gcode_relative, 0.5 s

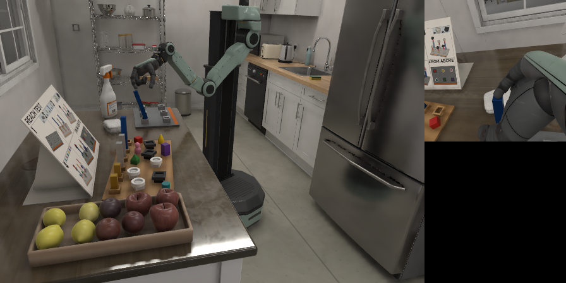R 74 -742 1117, 60 -38 -70, -58 -81 -5, 33, tips 20 20 148, 19 93 150, 8 52 89, -13 49 80. Base. Camera 1380 -1530 1462, -66 64 -39, 68 73 4

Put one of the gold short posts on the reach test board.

G91 G1 X-0.1 Y0.1 Z51.7 A0.0 B0.0 C0.0 S32.8
